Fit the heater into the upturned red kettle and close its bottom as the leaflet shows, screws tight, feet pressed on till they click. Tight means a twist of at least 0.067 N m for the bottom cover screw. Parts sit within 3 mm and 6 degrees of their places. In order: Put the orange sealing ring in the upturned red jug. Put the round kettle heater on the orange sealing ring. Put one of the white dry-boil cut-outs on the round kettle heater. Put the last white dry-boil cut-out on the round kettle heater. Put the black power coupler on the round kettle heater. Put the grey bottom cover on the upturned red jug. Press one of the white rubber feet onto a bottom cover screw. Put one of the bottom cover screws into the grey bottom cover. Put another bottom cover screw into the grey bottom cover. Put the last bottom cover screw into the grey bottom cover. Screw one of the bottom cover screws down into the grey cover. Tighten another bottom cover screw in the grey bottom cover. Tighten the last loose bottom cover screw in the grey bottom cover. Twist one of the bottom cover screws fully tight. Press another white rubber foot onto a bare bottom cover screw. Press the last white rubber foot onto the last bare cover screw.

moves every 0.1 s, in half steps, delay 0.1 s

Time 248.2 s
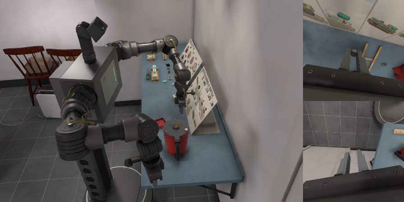C537 R484719406499600500468500595019e426640393 L527785594500600500506500400016e512679641

L480430429502534501500
L479436419500536500500
L478440418500534500500
L477440415500534500500e514454425
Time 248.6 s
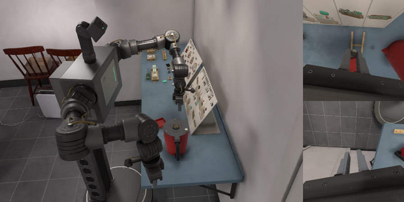C537 R484719406499600500468500595019e426640393 L523769580501600500483500401016e515669632

L478440418501534503500e509452425
L478440418499534502500e504454426
L478442418500534500500
L478442418500534500500
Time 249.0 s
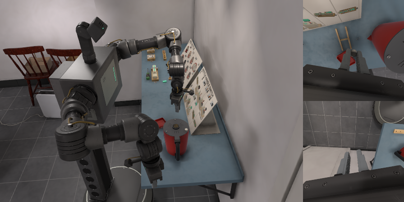C537 R483719406499600500468500595019e426640393 L518756562500600500459500409016e517659616

L478448418500534500500
L479460424500532500500
L488494453500520500500
L496522481
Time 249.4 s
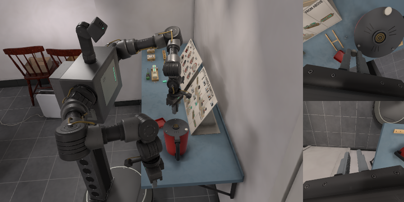C537 R483719406499600500468500595019e426640393 L514745545501600500437501422016e516651600

L501524498
L501510503
L499502502
hold
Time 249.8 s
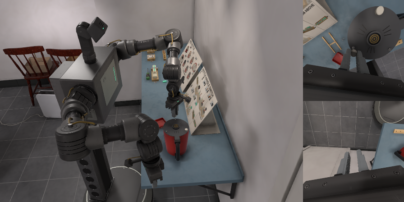C537 R484719406499600500468500595019e426640393 L513748542500600500435500424016e517654597

hold
hold
L502502501
L502506501
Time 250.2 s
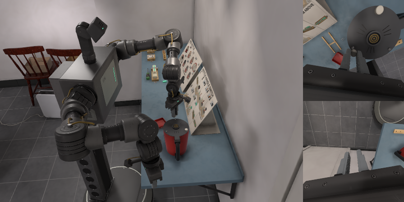C537 R483719406499600500468500595019e426640393 L513748542500600500435500424016e517654597

L499510502
L497510501
L500510500
L500510500
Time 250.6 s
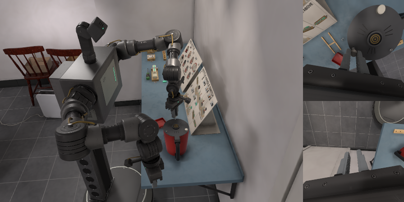C537 R484719406499600500468500595019e426640393 L513750542500600500435500424016e517655597

L500512500
L500512500
L500510500
L500510500
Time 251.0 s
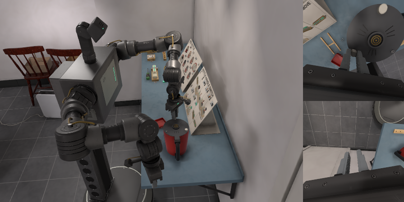C537 R484719406499600500468500595019e426640393 L513753542500600500435500424016e517657597

L500510500
L501510503
L501510503
L499512502
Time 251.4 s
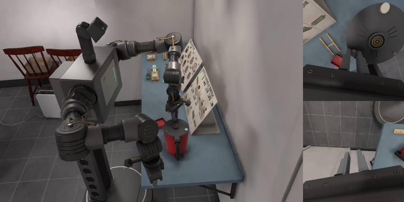C537 R484719406499600500468500595019e426640393 L513755542501600500435500424016e517659597

L498508499
L498506499
hold
hold
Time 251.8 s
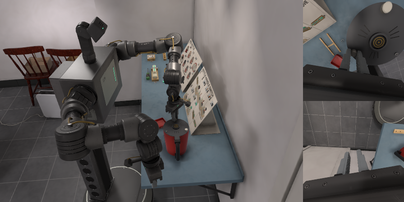C537 R483719406500600500468500595019e426640393 L513756542501600500435501424016e517659596

L500500500500500500500
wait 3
L500500500500500500515
L500500500500500500510
hold
hold
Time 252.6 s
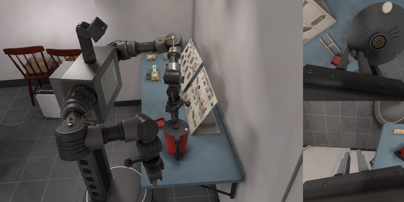C537 R484719406499600500468500595019e426640393 L513756542501600500435501424026e517659596

L500500500
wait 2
L499470502499500502500
L499448512499498502500
L500462548500486500500
